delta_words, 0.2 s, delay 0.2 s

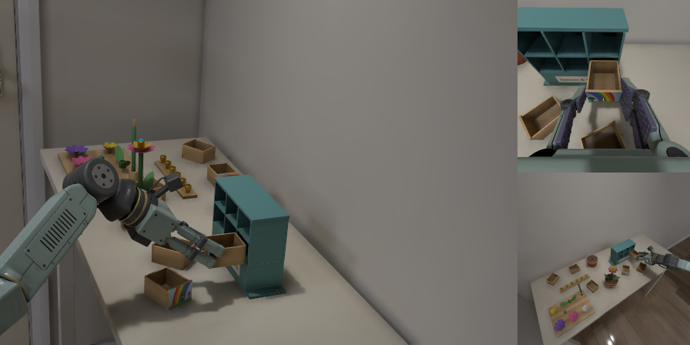R -46 650 1187, 75 58 32, 40 0 -92, 53. Base. Camera 746, 3 39 92, 100 -8 0

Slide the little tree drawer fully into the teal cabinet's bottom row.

R right 29 down 1 away 13 tipaway 0 close 7
